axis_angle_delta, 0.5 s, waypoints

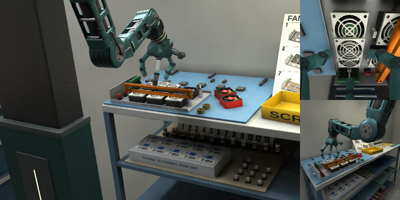R 500 63 956, -1 27 -96, -88 46 14, 77, tips 0 -47 153, 40 23 152, -40 23 152. Base. Camera -786 -812 1444, 76 54 -35, 54 -83 -11

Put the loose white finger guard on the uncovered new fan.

position: 0.1 -0.1 -1.6; rotation: -0.49 0.32 -0.81 0.1; gripper: 7.6; thumb: 0.0 0.2 0.0; index: -0.2 -0.2 0.0; middle: 0.0 0.0 0.0
base: 0.0 0.0 0.0
